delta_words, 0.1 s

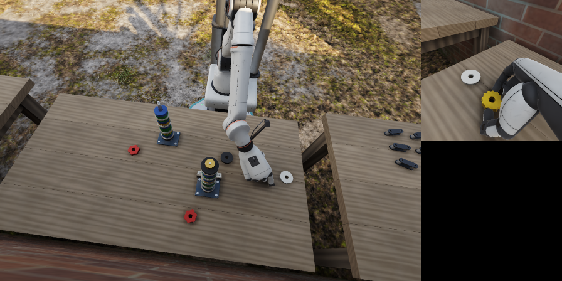R 282 848 322, 40 91 13, 30 0 -95, 27, tips 22 33 157, 23 100 160, 9 62 96, -13 57 86, -29 57 78. Base. Camera 853, 3 87 49, 100 -4 0

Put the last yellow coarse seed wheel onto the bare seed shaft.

R up 3 close 15t501508498i501493498m500500496r499501496l500500497 B500500500
